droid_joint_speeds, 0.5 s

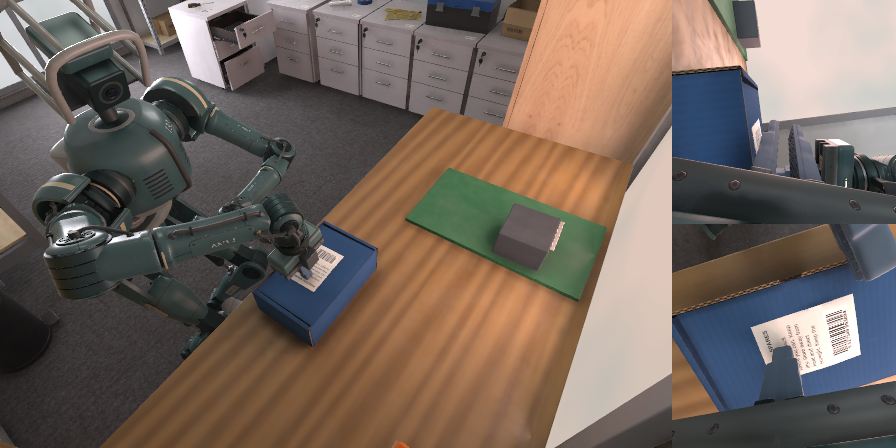R joints 121 37 -122 86 119 -73 67, 526 -196 912, 6 12 -99, 46 88 13, 0. L joints 60 6 -88 106 -36 -89 -24, 498 -91 931, 98 -15 12, -16 -28 95, 13. Torso joints 261. Base. Camera 728 -641 1587, -18 65 -74, 98 21 -6

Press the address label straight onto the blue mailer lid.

[-0.10, -0.34, 0.01, -0.30, 0.02, -0.17, 0.04, 1.00, 0.14, 0.61, 0.05, 0.32, 0.18, 0.57, 0.17, 0.88, 0.000, 0.000, 0.000, 0.000]
